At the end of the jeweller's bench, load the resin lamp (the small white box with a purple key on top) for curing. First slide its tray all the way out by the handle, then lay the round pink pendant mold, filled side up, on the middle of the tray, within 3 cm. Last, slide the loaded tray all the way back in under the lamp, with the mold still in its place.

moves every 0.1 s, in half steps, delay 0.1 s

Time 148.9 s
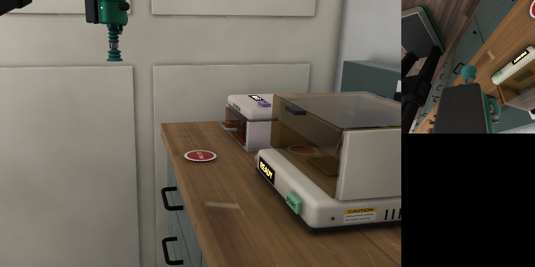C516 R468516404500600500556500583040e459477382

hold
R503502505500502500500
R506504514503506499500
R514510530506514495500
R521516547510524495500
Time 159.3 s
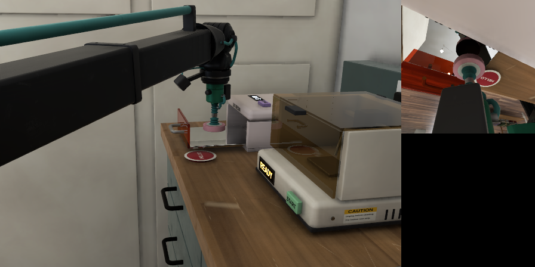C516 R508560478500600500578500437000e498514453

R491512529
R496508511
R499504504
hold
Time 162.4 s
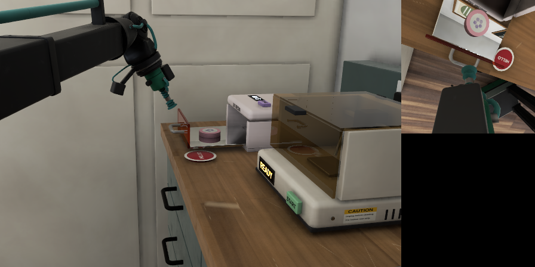C516 R483552479551586510569467435040e453513450

R484556497507500471500
R494548500505500478500
R497532501502500486500
R500516500501500492500
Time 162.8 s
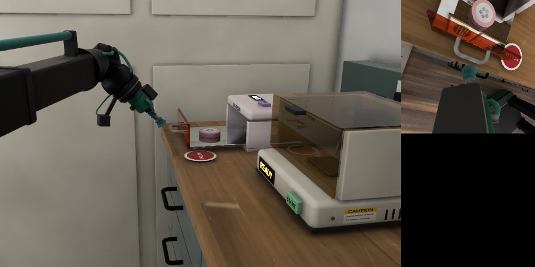C516 R478562479567573513561456434040e442527447

hold
hold
hold
R510500501
R522500503
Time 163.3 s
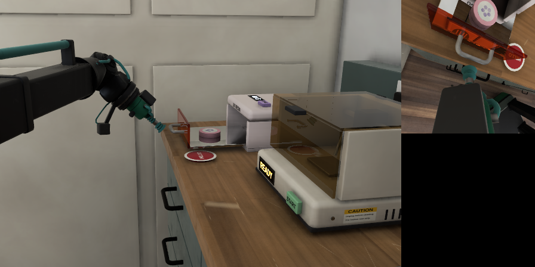C516 R478564479570570513559454434040e440530447

R532500506
R539500508
R551500510
R567500513
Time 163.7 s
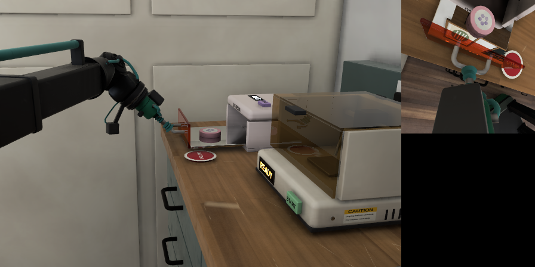C516 R484564480570571513559454434040e446530449

R581500515
R585500517
R584500514
R577500514
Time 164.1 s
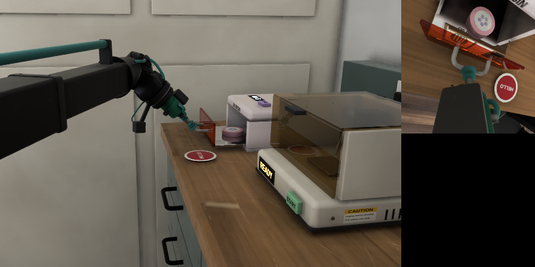C516 R499564483569571513559454434040e459530452

R563500512
R543500510
R528500505
R520500504
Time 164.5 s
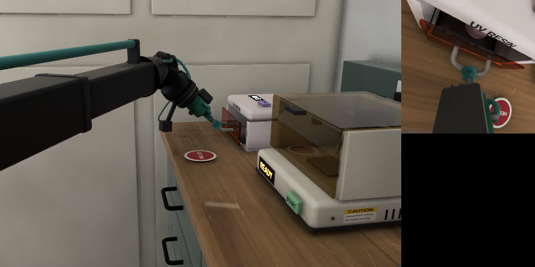C516 R512564485570571513559454434040e471530455

hold
R504500501
hold
hold
R492492498
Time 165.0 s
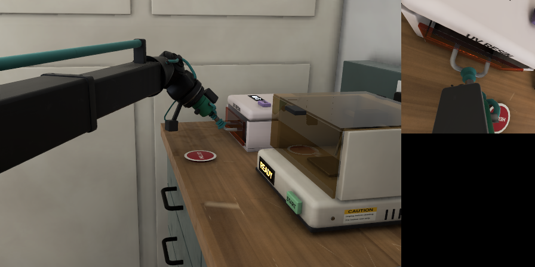C516 R515564486570571513559454434040e473530455

R482480496
R463458492
R447442489
R437432488
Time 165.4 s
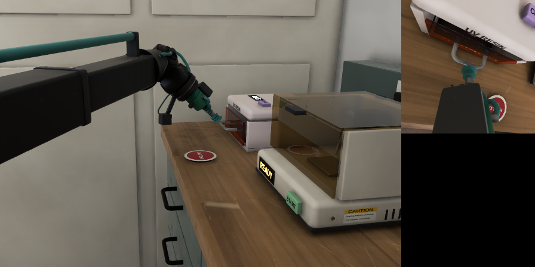C516 R510558485570571513559454434040e470527455

R440436489
R454450492
R473468493
R486486498
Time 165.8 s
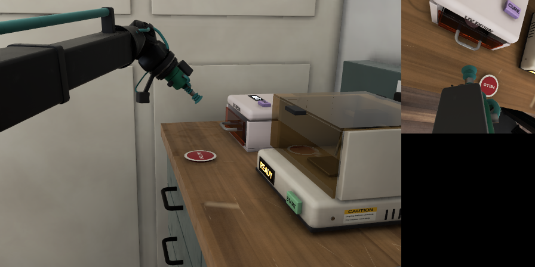C516 R499547482570571513559454434040e460515452

hold
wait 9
R500498500
hold
hold
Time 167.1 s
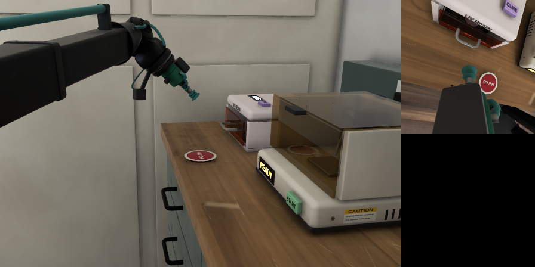C516 R498546482570571513559454434040e458514452

hold
hold
hold
hold
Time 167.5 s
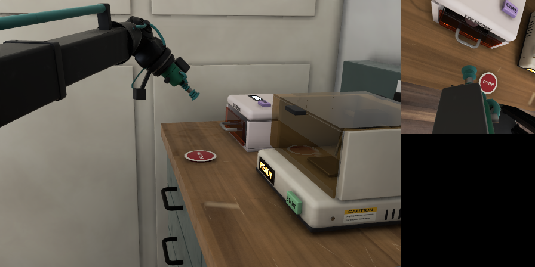C516 R498545482570571513559454434040e458514452

done
